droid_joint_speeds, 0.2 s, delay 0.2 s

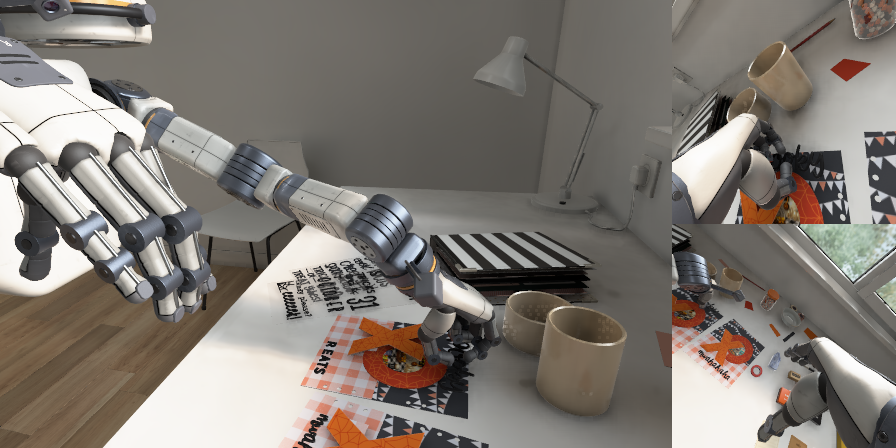R joints 92 75 -59 124 -98 92 -133, 400 -250 1020, 0 1 -100, 100 0 0, 96, tips 15 -12 123, 21 106 124, 4 106 125, -13 107 122, -28 104 102. L joints 66 -6 -58 35 15 -72 66, 629 34 768, 0 1 -100, -90 -43 0, 6, tips 18 -32 107, 19 -60 108, 6 -45 66, -10 -42 58, -22 -41 53. Torso joints 479. Camera 595 -440 1132, -24 91 -34, 97 25 -3

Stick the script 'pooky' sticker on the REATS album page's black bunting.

[-0.01, 0.01, -0.01, 0.01, -0.01, -0.02, 0.00, 0.00, 0.000, 0.000, 0.000, 0.000, 0.000, 0.000, 0.000, 0.000, 0.000, 0.000, 0.000, 0.000, 0.000, 0.000, 0.000, -0.03, -0.03, 0.12, -0.03, -0.11, 0.01, -0.03, 1.00, 0.000, 0.000, 0.000, 0.000, 0.000, 0.000, 0.000, 0.000, 0.000, 0.000, 0.000, 0.000, 0.000, 0.000, 0.000, 0.005]
